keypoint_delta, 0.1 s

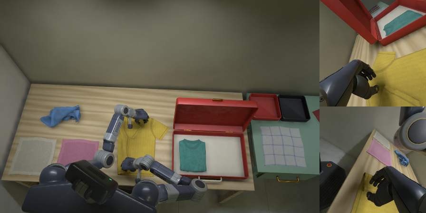R -147 1597 389, 0 100 0, -98 0 21, 23, tips 14 28 124, 21 66 125, 4 66 125, -13 66 122, -28 68 109. L -80 1589 710, 0 100 0, -96 0 -27, 22, tips 15 -28 125, 21 -66 125, 4 -65 125, -12 -66 122, -27 -68 110. Base. Camera 2450, 2 89 46, 100 -3 0

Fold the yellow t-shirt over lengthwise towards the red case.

R500491501505500498496500500t500500500i500501500m500501500r500501500l500501500 L497489503494500498503500502t500500500i500499500m500500500r500500500l500500500 B500500500
